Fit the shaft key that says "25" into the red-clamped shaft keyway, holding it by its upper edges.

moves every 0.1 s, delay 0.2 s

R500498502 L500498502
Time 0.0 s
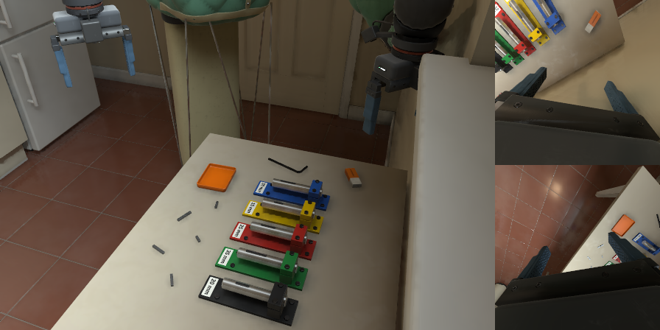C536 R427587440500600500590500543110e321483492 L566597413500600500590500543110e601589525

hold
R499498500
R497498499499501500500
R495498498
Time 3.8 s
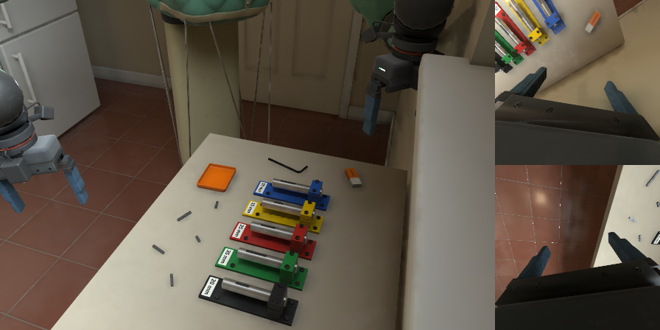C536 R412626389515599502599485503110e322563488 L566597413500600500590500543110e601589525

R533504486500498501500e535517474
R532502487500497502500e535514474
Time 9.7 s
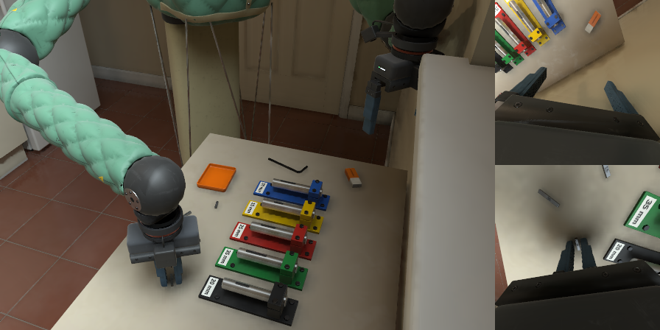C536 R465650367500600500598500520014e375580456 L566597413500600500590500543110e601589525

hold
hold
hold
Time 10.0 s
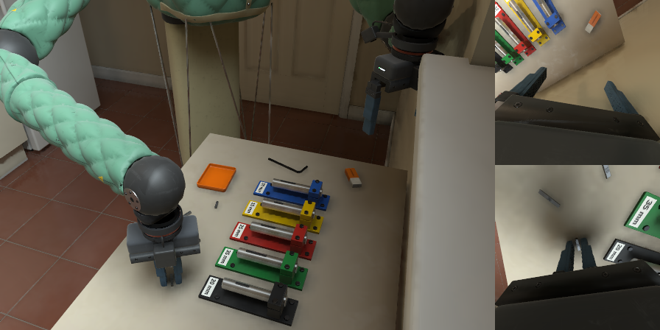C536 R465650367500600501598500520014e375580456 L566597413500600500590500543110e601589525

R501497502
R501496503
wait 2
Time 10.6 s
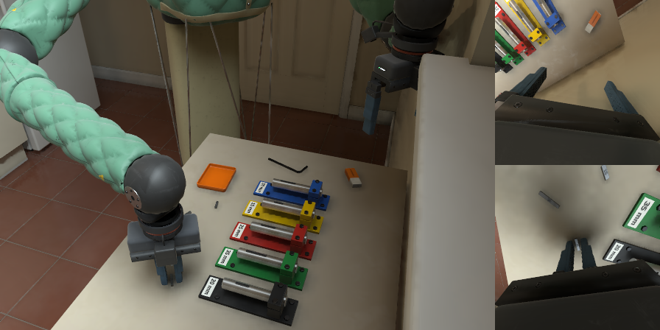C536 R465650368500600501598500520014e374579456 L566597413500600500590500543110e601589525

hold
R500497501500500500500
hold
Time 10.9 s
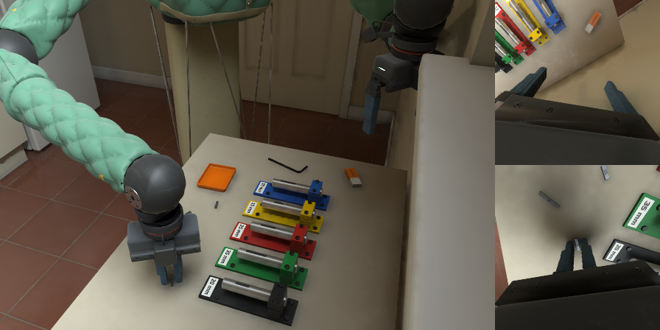C536 R465650368500600500598500519008e374579456 L566597413500600500590500543110e601589525

hold
hold
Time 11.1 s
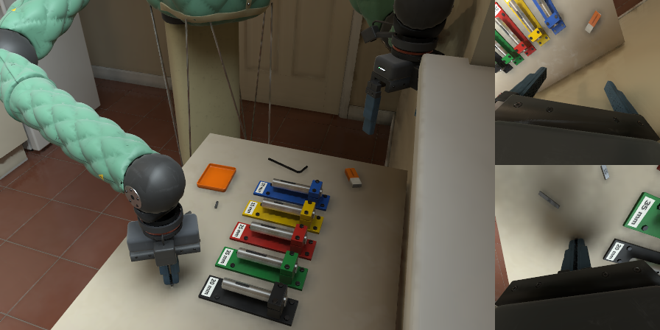C536 R465650368500600500598500519003e374579456 L566597413500600500590500543110e601589525

R501492502500498500500
R501483502500496500500
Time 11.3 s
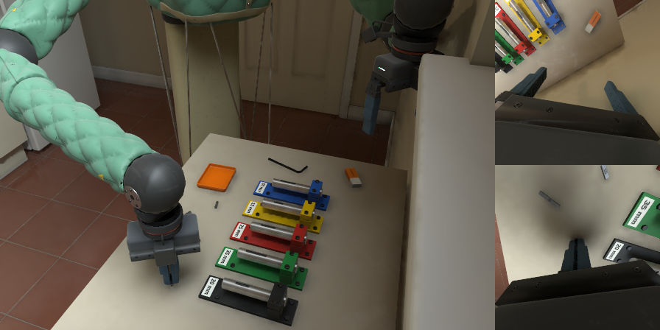C536 R465649368500600500598500519003e374579456 L566597413500600500590500543110e601589525

R501473502500491500500
R504467503500486500500
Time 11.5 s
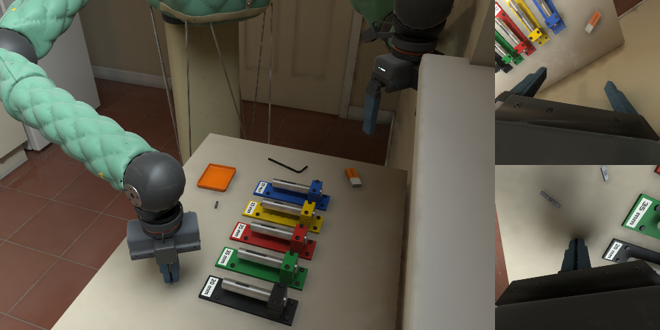C536 R465647368500600500597500522003e374578456 L566597413500600500590500543110e601589525

R515467509500483500500
R527471516500482500500
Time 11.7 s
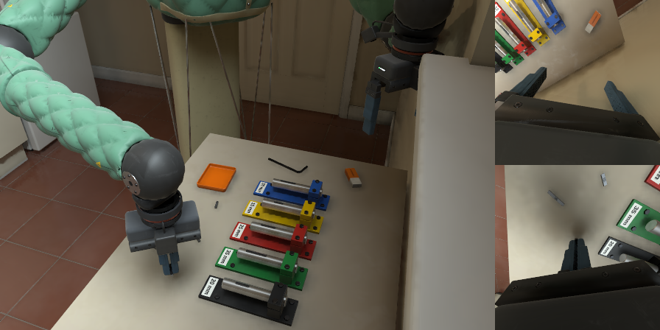C536 R466642368500600500596500530003e373577455 L566597413500600500590500543110e601589525

R536482521500481500500
R540492523500482500500e526502491
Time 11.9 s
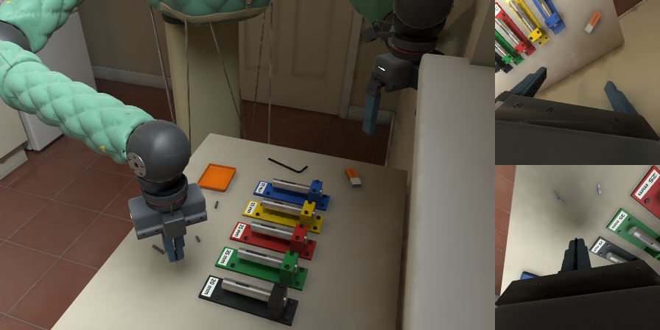C536 R472634371500600500589500545003e374574453 L566596413500600500590500543110e601589525

R542498525500482500500e528503491
R542498524500481500500
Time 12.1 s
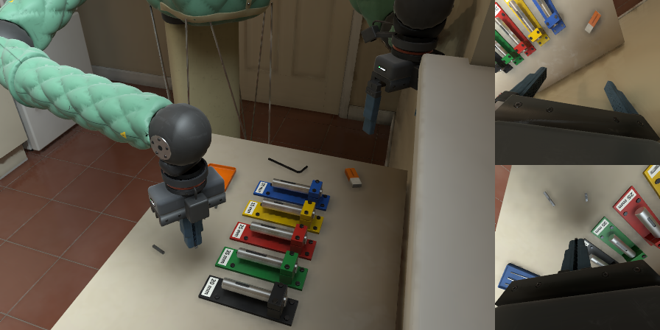C536 R478632375500600500584500555003e376574453 L566597413500600500590500543110e601589525

R541498525500482500500
R541498525500482500500
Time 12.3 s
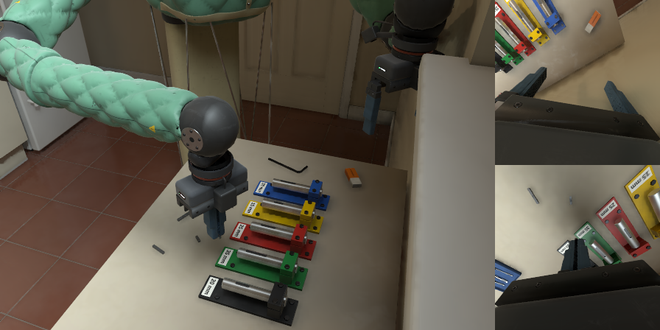C536 R487632380500600500575500566003e380574451 L566597413500600500590500543110e601589525

R537501522500481500500
R530505518500482500500
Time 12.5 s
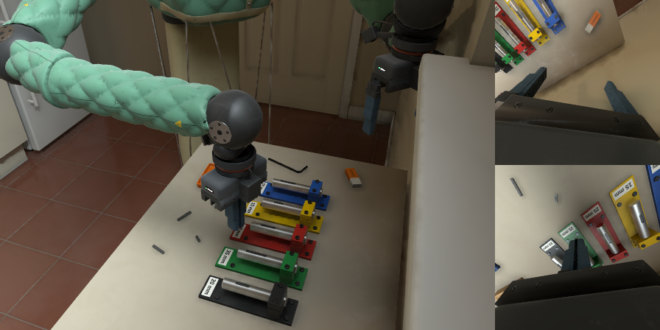C536 R499632387500600500562500578003e388576449 L566597413500600500590500543110e601589525

R523509514500482499500
R513511508500484500500
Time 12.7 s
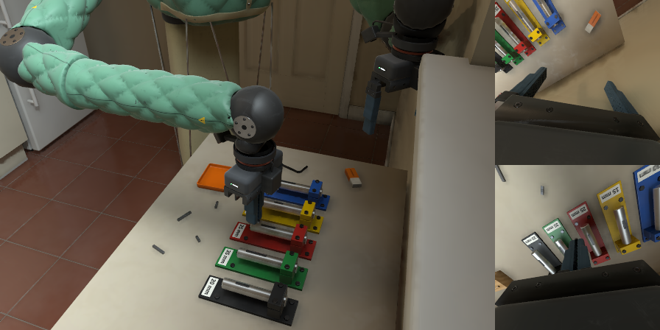C536 R505634390500600500551500586003e392577449 L566597413500600500590500543110e601589525

R506509505500488500500
R502505503500493500500
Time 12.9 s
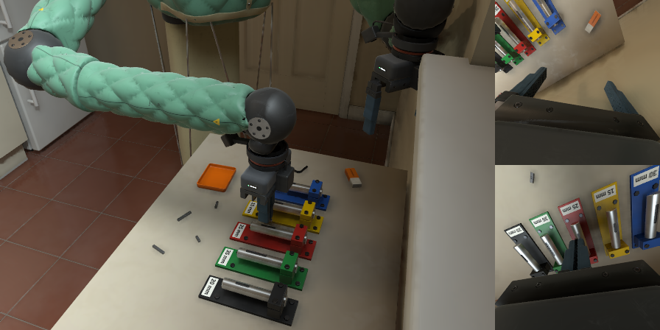C536 R508637392500600500539500592003e395578449 L566597413500600500590500543110e601589525

R500501501500497500500
hold
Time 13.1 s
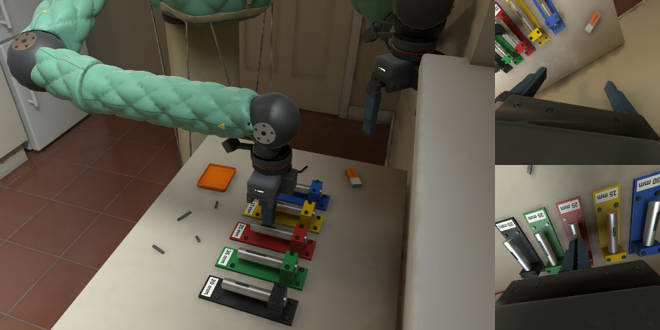C536 R509638392500600500534500594003e395578449 L566597413500600500590500543110e601589525

hold
hold
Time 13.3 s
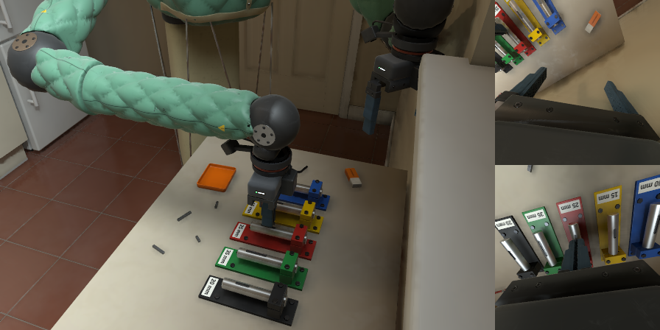C536 R509638392500600500533500594003e395578449 L566597413500600500590500543110e601589525

R500500501
R500501501e507499498
R499502501e507500498
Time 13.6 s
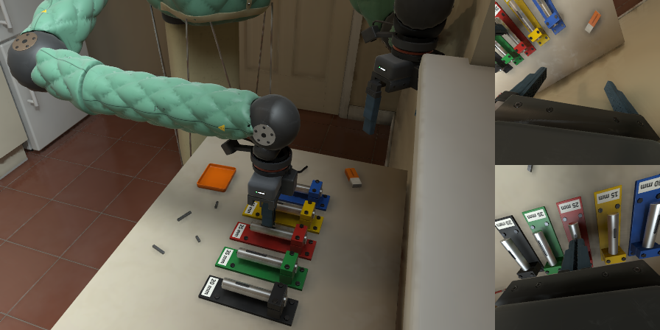C536 R509639392500600500533500594003e395578449 L566597413500600500590500543110e601589525

R499501501
R500501502500499500500
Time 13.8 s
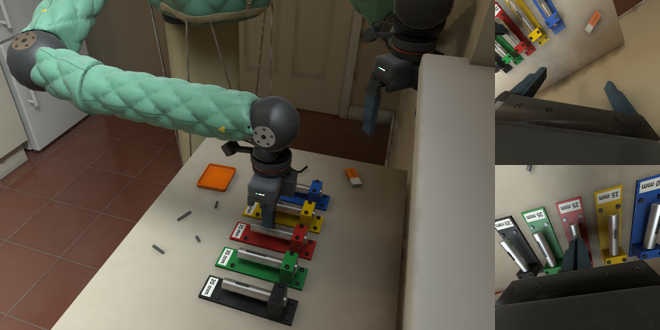C536 R509639392500600500533500594003e395578448 L566597413500600500590500543110e601589525

R501500501
R500500501
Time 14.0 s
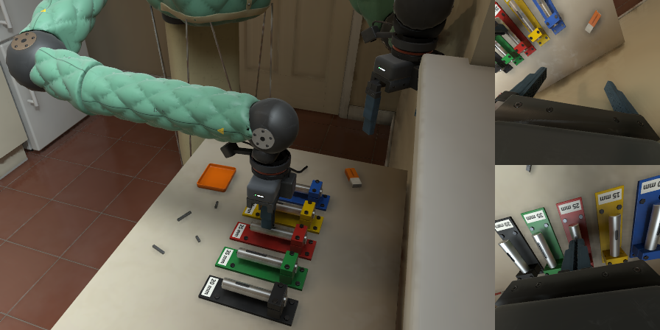C536 R509640392500600500533500594003e395578448 L566597413500600500590500543110e601590525

R500500501
hold
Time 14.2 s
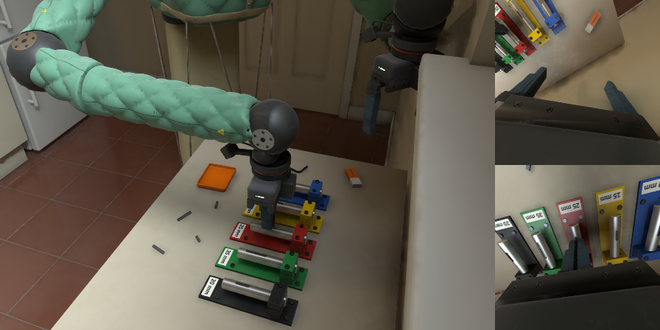C536 R509640392500600500533500595003e395578448 L566597413500600500590500543110e601590525

R500499502
R500500502499501500500
hold
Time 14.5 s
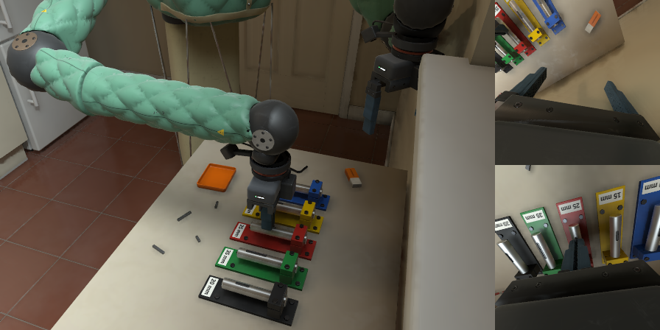C536 R509640392500600500533500595003e395578449 L566597413500600500590500543110e601590525

R501500502
R501500501
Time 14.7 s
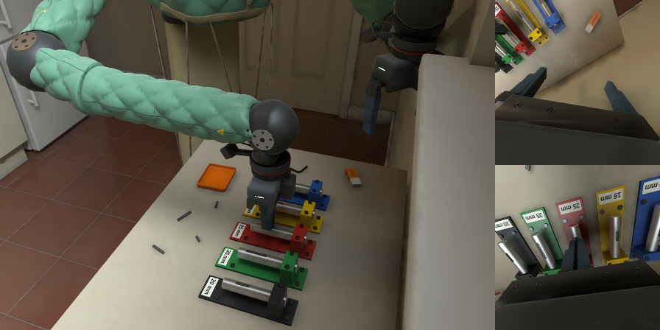C536 R509641392500600499533500594003e395578449 L566597413500600500590500543110e601590525

hold
R501500501
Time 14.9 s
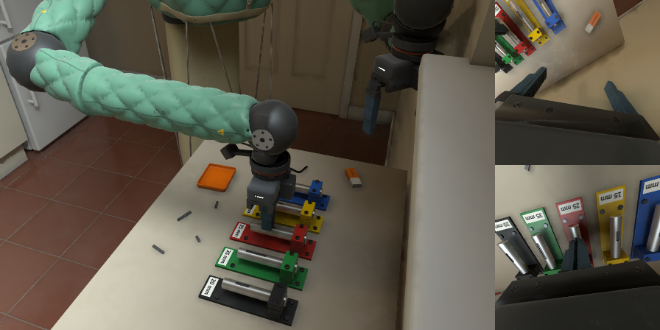C536 R509641392500600500533501594003e395578449 L566597413500600500590500543110e601590525

hold
hold
R500499501500499500520
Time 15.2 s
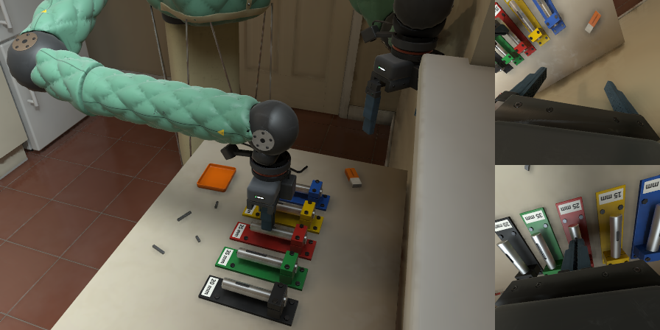C536 R509641392500600500533500594003e395578449 L566597413500600500590500543110e601590525

hold
R500499502500500500500
R501497502
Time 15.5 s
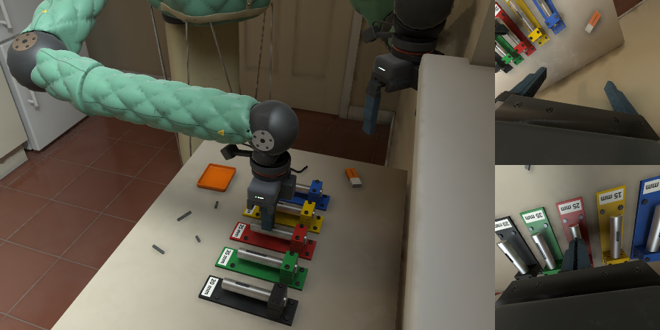C536 R509641392500600500533500595022e395578449 L566597413500600500590500543110e601590525

R500495501
R500494501
